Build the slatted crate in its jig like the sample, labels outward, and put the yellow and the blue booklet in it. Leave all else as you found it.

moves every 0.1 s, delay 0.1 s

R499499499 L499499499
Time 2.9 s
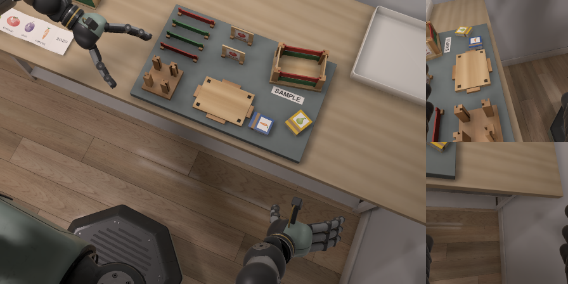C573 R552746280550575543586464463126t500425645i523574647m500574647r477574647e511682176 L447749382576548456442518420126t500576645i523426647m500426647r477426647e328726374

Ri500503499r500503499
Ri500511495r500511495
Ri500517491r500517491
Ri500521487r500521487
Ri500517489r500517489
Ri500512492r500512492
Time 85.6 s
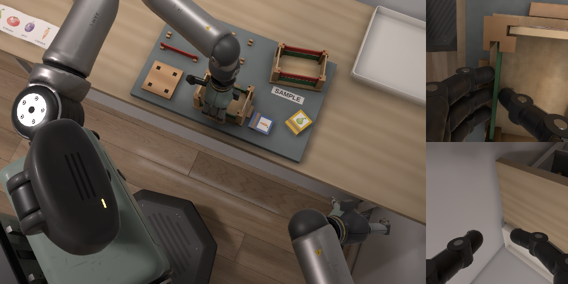C573 R592750281576561520436568536026t500477645i523602629m500521646r477602629e554668206 L504793366495600493538509592006t500512645i523488647m500488647r477487646e451688406

Lt500503500r500499500
L499497499
L499488499
L498476501
L493467509
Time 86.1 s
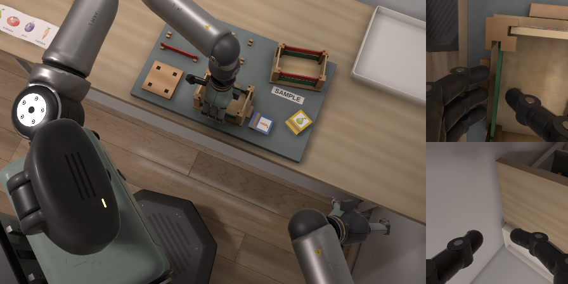C573 R592750281576561520436568536026t500477645i523602629m500521646r477602629e554668206 L504791366495600493538509592016t500518645i523484647m500484647r477483646e450687406

L487462518e475480504
L481470529500501500500e466484507
L476479538500501499500
L473489543
L473495544
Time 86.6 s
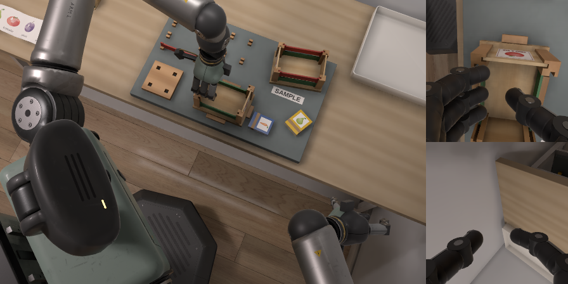C573 R592750281576561520436568536026t500477645i523602629m500521646r477602629e554668205 L497775379496600493539508592016t500518645i523484647m500484647r477483646e434680409

L473500543500500500500
L474502542e469506503
L475505539
L477508538
L478514535501500500500
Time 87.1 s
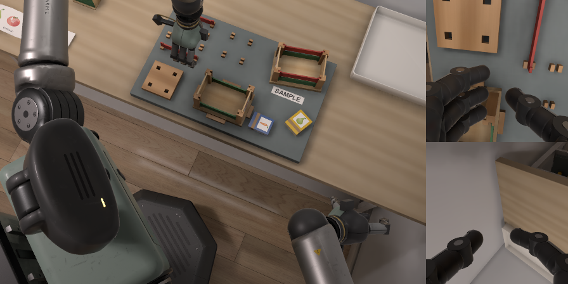C573 R592750281576561520436568536026t500477645i523602629m500521646r477602629e554668205 L483775403496600492539509591016t500518645i523484647m500484647r477483646e414684412

L482518530
L488520519
L494519509
L497511502
L499502499
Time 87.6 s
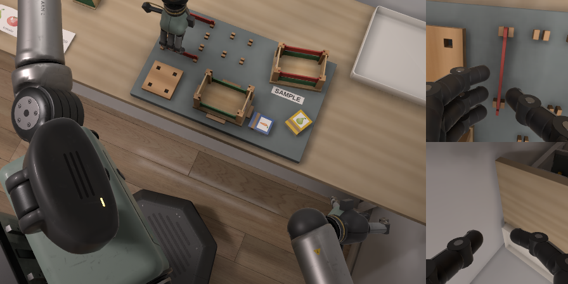C573 R592750281576561520436568536026t500477645i523602629m500521646r477602629e554668205 L474785416496600492539509591016t500518645i523484647m500484647r477483646e408690413

hold
hold
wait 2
L500499499
L500499498
hold
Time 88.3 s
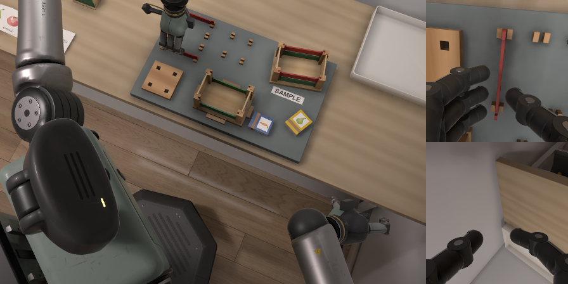C573 R592750281576561520436568536026t500477645i523602629m500521646r477602629e554668206 L474786416496600493539508592016t500518645i523484647m500484647r477483646e408690413

hold
hold
L499506499
L499513499e506502501
L499517500e507502501
L500516500500501500500t500498500i500503500m500502500r500501501
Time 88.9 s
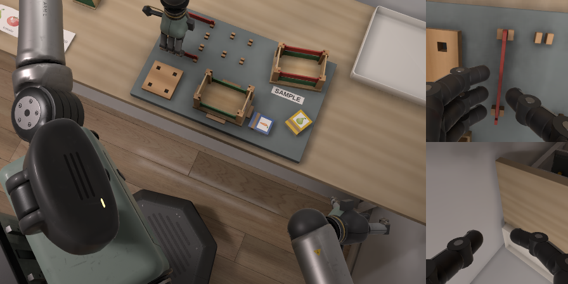C573 R592750281576561520436568536026t500477645i523602629m500521646r477602629e554668206 L474789416496600493539509592016t500518645i523484647m500484647r477483646e409691413

L500514499t500495500i500506500m500506500r500504501
L499511499t500495500r500505500
L499505499t500495500i500506500m500506500r500506500
Lt500495500i500506500m500506500r500506500
Lt500495500i500506500m500506500r500506500
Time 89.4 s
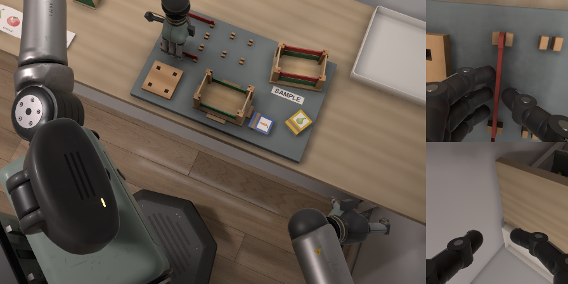C573 R592750281576561520436568536026t500477645i523602629m500521646r477602629e554668206 L474796417495600492540509591006t500513645i523489647m500489647r477488647e411693413

Lt500495500m500505500r500506500
Lt500495497i500504498m500503498r500503498
Lt500485492i500509495m500508495r500507496
L499498499t500476486i500514493m500513493r500511494
L499489499t500475485i500515493m500514493r500512494
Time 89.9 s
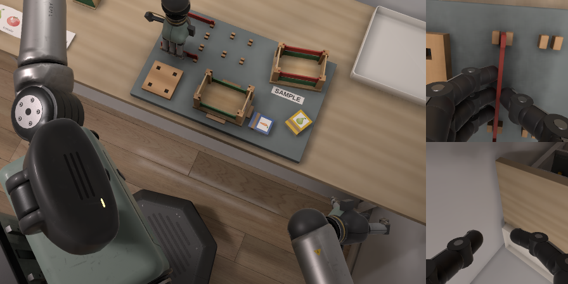C573 R592750281576561520436568536026t500477645i523602629m500521646r477602629e554668206 L475796416496600492540509591000t500510645i523493647m500493647r477493646e411693413

L501478498r500512494
L509471491i500515493
L519470483
L528473476
L533477472
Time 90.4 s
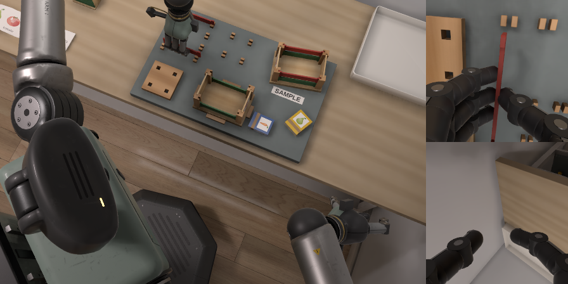C573 R592750281577561520436568536026t500477645i523602629m500521646r477602629e554668206 L479785413496600493540508591000t500509644i523494647m500493646r477493646e412689413

L535481470
L535483470
L535485471
L534487471499499500500e539489490
L533491471e538488488
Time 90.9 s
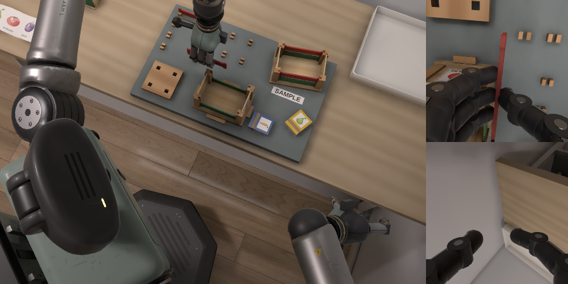C573 R592750281576561520436568536026t500477645i523602629m500521646r477602629e554668206 L498774397496600493540508591000t500509644i523494647m500493646r477493646e430682410

L532496473e537486486
L523504480e529493489
L513509489
L504507495
hold
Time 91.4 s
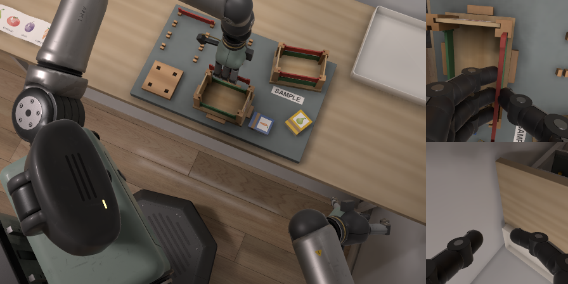C573 R592750281576561520436568536026t500477645i523602629m500521646r477602629e554668206 L513775385495600492539509592000t500509644i523494647m500493646r477493646e446678405

L499499500
hold
L499500500
L499503501500499501500
L499505501
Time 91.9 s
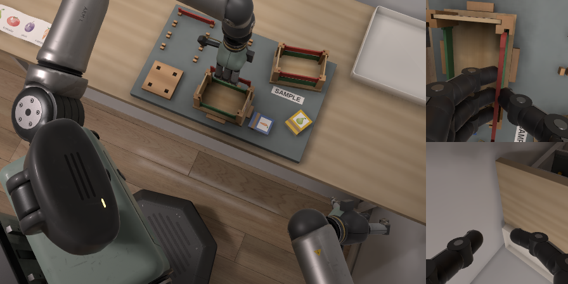C573 R592750281576561520436568536026t500477645i523602629m500521646r477602629e554668206 L513775385496600492539509592000t500509644i523494647m500493646r477493646e447678405

L499504500
hold
hold
hold
hold
Li500516492
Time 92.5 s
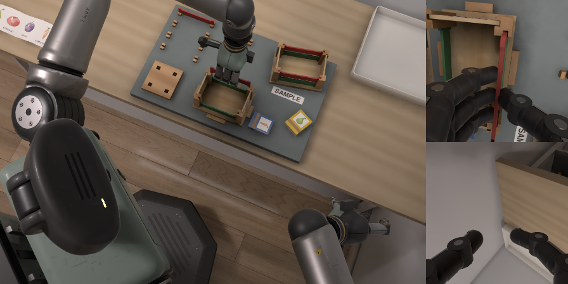C573 R592750281576561520436568536026t500477645i523602629m500521646r477602629e554668206 L513777385495600492538509592000t500509644i523494647m500493646r477493646e448679405

L499501500
L499503500
L499503500
L499503499
hold
hold
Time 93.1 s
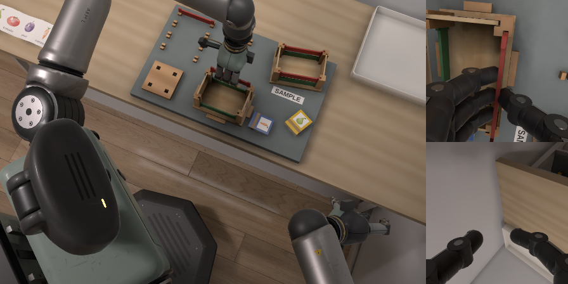C573 R592750281576561520436568536026t500477645i523602629m500521646r477602629e554668206 L513778386495600492538509592000t500509644i523494646m500493646r477492646e448680405

L499501500500500500500
hold
hold
L499509499
L499518499t500482491i500511495m500511495r500510496
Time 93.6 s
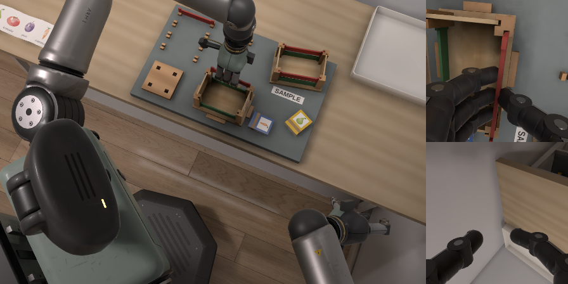C573 R592750281576561520436568536026t500477645i523602629m500521646r477602629e554668206 L513779386494600492538509592000t500509644i523494646m500493646r477492646e448680405

L498518500t500494498i500504499m500504499r500504499
L498511501t500501500i500499500m500499500r500499500
L498507500
Lt500501499
Lt500501500i500498500m500500499r500499500
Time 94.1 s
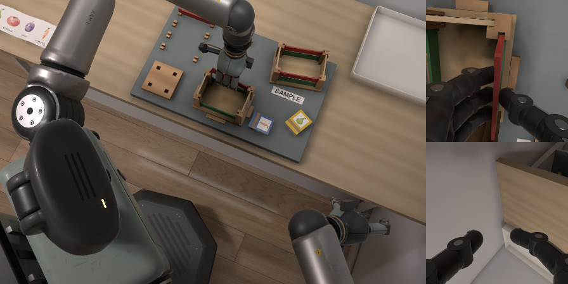C573 R592750281576561520436568536026t500477645i523602629m500521646r477602629e554668206 L513785386495600492538509592001t500510644i523493646m500491647r477491647e450684405

Lt500503500i500497500m500498500r500497500
Lt500507500i500492500m500492500r500493500
Lt500508500i500492500
Lt500505500m500495500
Lt500502501
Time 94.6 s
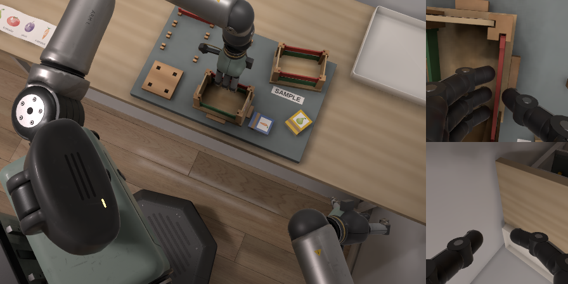C573 R592750281576561520436568536026t500477645i523602629m500521646r477602629e554668206 L513786386495600492538509592012t500515644i523487646m500486647r477486646e450684405

L499498500
L499488500
L498478502
L492477515
L486481530e483490503
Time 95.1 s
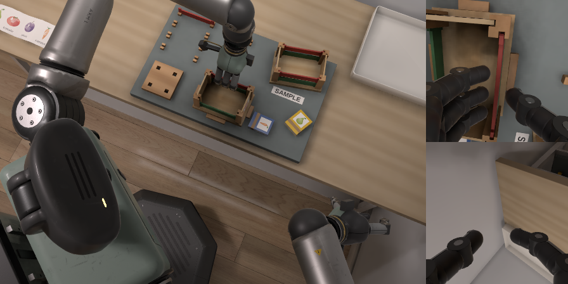C573 R592750281576561520436568536026t500477645i523602629m500521646r477602629e554668206 L513781386495600492538509592016t500518645i523484646m500484647r477484647e448682405

L481488541e481493504
L479495547e479499506
L479500548500501499500e482503506
L479501548e485504505
L479502547e490503503
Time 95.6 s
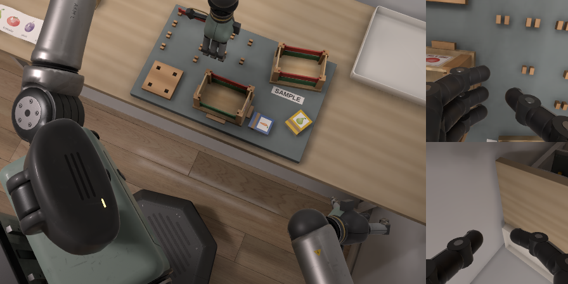C573 R592750281576561520436568536026t500477645i523602629m500521646r477602629e554668205 L503776408495600492539509592016t500518645i523484646m500484647r477484647e436679408

L480504545
L481505544
L481507543501500499500
L482509540
L484511535
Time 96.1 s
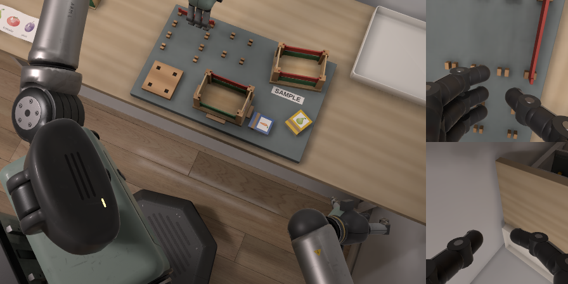C573 R592750281576561520436568536026t500477645i523602629m500521646r477602629e554668205 L493778434496600492539509591016t500518645i523484646m500484647r477484647e431682410

L488514526
L493515516e505515502
L496509506e505509501
L498502501e503503500
hold
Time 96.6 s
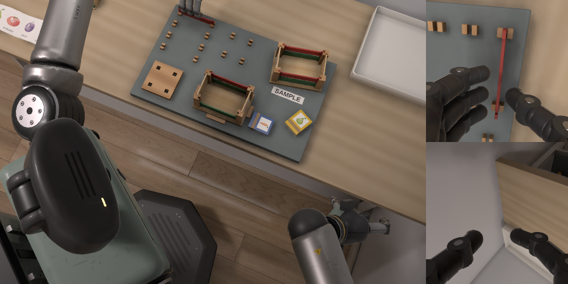C573 R592750281576561520436568536026t500477645i523602629m500521646r477602629e554668205 L488785447496600492539509591016t500518645i523484646m500484647r477484647e433688411

hold
hold
hold
L499506499
L499514499
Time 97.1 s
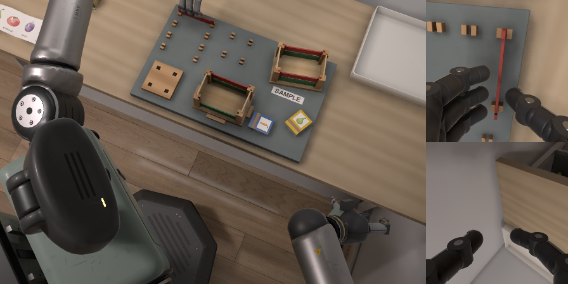C573 R592750281576561520436568536026t500477645i523602629m500521646r477602629e554668206 L488785447496600492540508591016t500518645i523484646m500484647r477484647e433688411

L499517499e506515501
L499516499t500498500i500501500m500502500r500502500e506516501
L499514499t500495500i500504500m500505500r500505500
L499510499501500500500t500495500
L499505499t500495500i500504500m500505500r500505500
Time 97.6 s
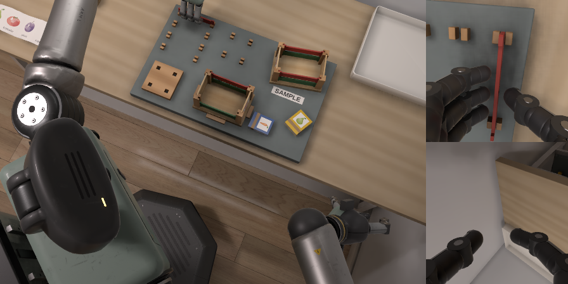C573 R592750281576561520436568536026t500477645i523602629m500521646r477602629e554668205 L488794447496600492540509591011t500515645i523486646m500487647r477486647e434694412

Lt500495500i500505500m500505500r500505500
Lt500495500m500505500r500505500
Lt500495500i500505500m500505500r500505500
Lt500499500i500505500m500501500r500501500
Lt500500499i500502500
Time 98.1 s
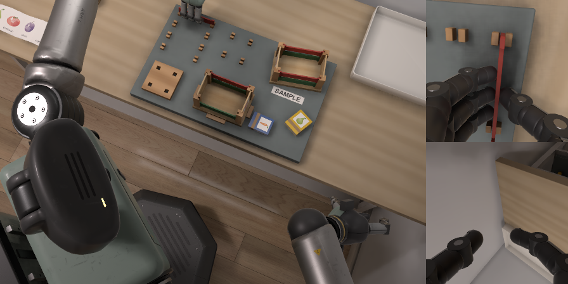C573 R592750281576561520436568536026t500477645i523602629m500521646r477602629e554668205 L488795447496600493540508591001t500510646i523491647m500492647r477492647e434694412

Lt500489495i500504498m500506497r500506497
Lt500479489i500509495m500512495r500512495
Lt500472484i500513493m500515493r500515493
Lm500515493r500515493
Lt500475485
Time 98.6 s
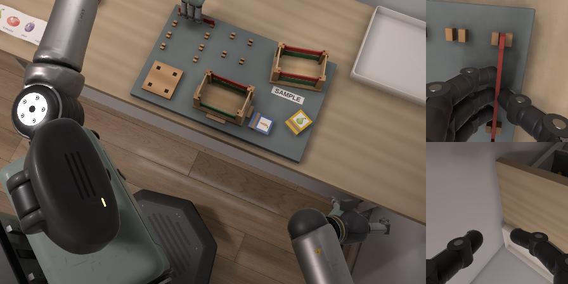C573 R592750281576561520436568536026t500477645i523602629m500521646r477602629e554668205 L488795447496600493540508591000t500508645i523493646m500493647r477492647e434694412

Li500513494
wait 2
L499488498
L500478496
L503473485
L505473472
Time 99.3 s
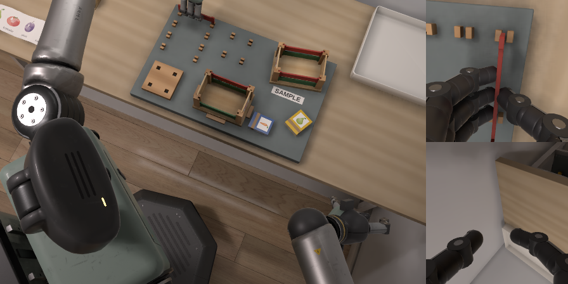C573 R592750281576561520436568536026t500477645i523602629m500521646r477602629e554668205 L488789446496600493539508592000t500508645i523493646m500493647r477493647e433692412

L507477461
L509482455
L510485452
L509488451
L510489450e505493498
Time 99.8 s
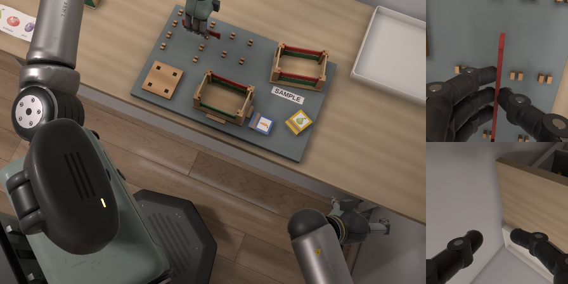C573 R592750281576561520436568536026t500477645i523602629m500521646r477602629e554668205 L492779423496600494539508592000t500508645i523493646m500493647r477493647e426687412

L510490452e509490497
L510490451e513486495
L509490451e515487494
L509491452e516491495
L509492453
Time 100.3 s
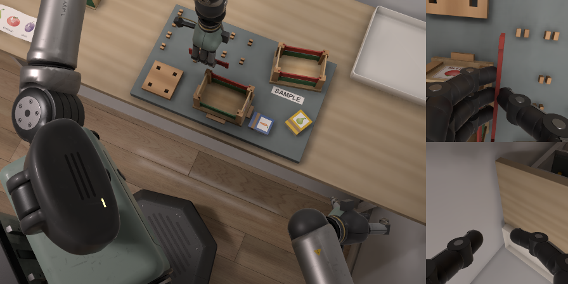C573 R592750281576561520436568536026t500477645i523602629m500521646r477602629e554668206 L498774397496600494539507592000t500508644i523493646m500493647r477493647e430681410

L508493455499500501500
L508495455
L508498458
L507502460
L505507471e519500494
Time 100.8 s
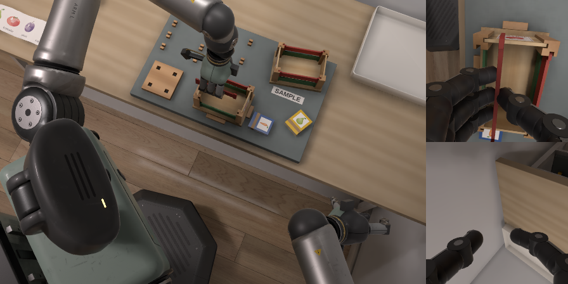C573 R592750281576561520436568536026t500477645i523602629m500521646r477602629e554668206 L503773372495600493539508592000t500508644i523493646m500493647r477493647e441679407

L503510482
L500507492
hold
L499499500
hold
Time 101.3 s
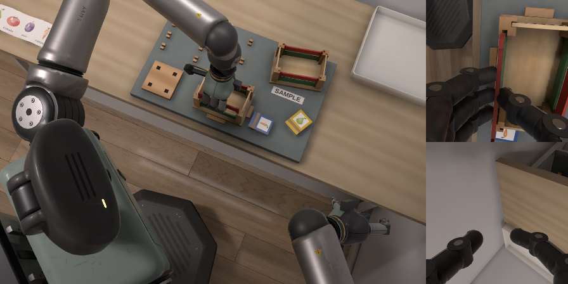C573 R592750281576561520436568536026t500477645i523602629m500521646r477602629e554668206 L504776365495600493539508592000t500508644i523493646m500493647r477493647e447679405

hold
L499501500500500499500
L498503500501500498500
hold
L499500500
hold
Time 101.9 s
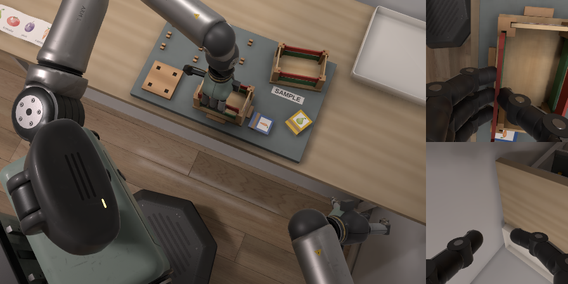C573 R592750281576561520436568536026t500477645i523602629m500521646r477602629e554668205 L504777366497600493540507592000t500508644i523493646m500493647r477493647e446680406

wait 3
L498500500
Lt500476486i500514493r500515493
hold
hold
L499500500
L499502500
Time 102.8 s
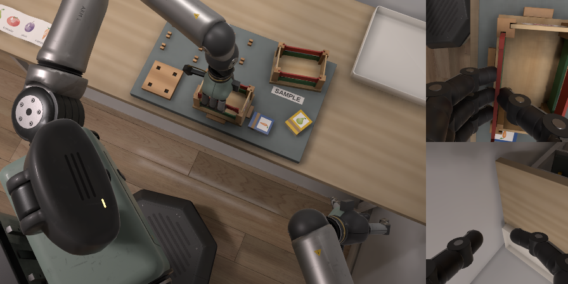C573 R592750281576561520436568536026t500477645i523602629m500521646r477602629e554668206 L504777366497600493540507592000t500508645i523493646m500493647r477493647e446680406

L499503499
L499504499
L499503500
hold
hold
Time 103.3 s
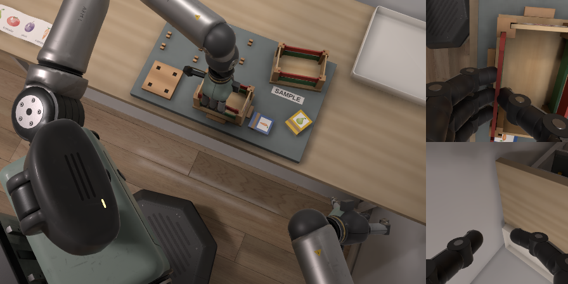C573 R592750281576561520436568536026t500477645i523602629m500521646r477602629e554668206 L504778366497600494539507592000t500508644i523493646m500493647r477492647e446681406

L499510500
L499519500t500482491i500510496m500512495r500512495
L499517500t500494497i500504498m500504498r500504498
L499511500t500501500i500499500m500499500r500499500
L498507500
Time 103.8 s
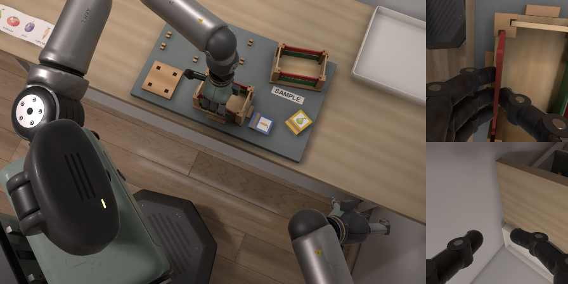C573 R592750281576561520436568536026t500477645i523602629m500521646r477602629e554668206 L504784366497600493540507592000t500508645i523492646m500492647r477492647e448684406

L498503500m500499500r500499500
Lt500501500i500499500r500499500
Lt500503500i500497500m500497500r500497500
Lt500508499i500493500m500493499r500493499
Lt500508500
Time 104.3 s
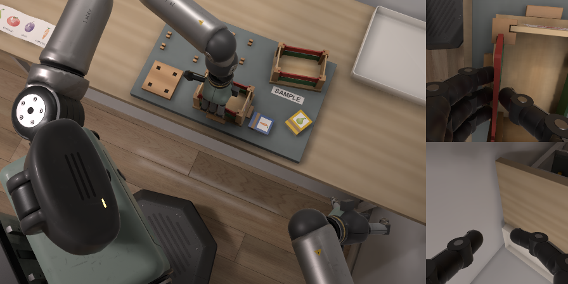C573 R592750281576561520436568536026t500477645i523602629m500521646r477602629e554668206 L504786366497600493540507592003t500511645i523491646m500490647r477490647e448685406

Lt500505500r500496500
Lm500498500
hold
hold
L500498499501500503500
L500496499503500508500i500499501
